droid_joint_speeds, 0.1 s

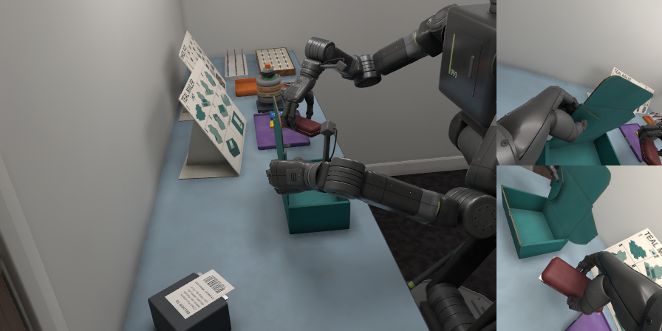R joints 44 38 -35 111 55 -83 10, 473 -157 1038, 0 1 -100, 80 60 0, 51, tips 15 14 124, 23 80 125, 6 80 125, -10 42 56, -22 42 51. L joints 30 22 1 88 75 -69 28, 558 177 1080, -1 -93 -37, -100 0 3, 1, tips 17 -36 122, 22 -52 125, 4 -53 123, -11 -53 120, -28 -54 108. Torso joints 389. Base. Camera 636 1141 1617, 1 -88 -48, -100 4 -8

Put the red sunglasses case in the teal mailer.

[0.14, -0.54, -0.34, 0.07, -0.80, -0.41, 0.99, 0.62, 0.000, 0.000, 0.000, 0.000, 0.000, 0.000, 0.000, 0.000, 0.000, 0.000, 0.000, 0.000, 0.000, 0.000, 0.000, 0.00, 0.00, 0.00, 0.00, 0.00, 0.00, 0.00, 1.00, 0.000, 0.000, 0.000, 0.000, 0.000, 0.000, 0.000, 0.000, 0.000, 0.000, 0.000, 0.000, 0.000, 0.000, 0.000, 0.000, 0.000, 0.000, 0.00]
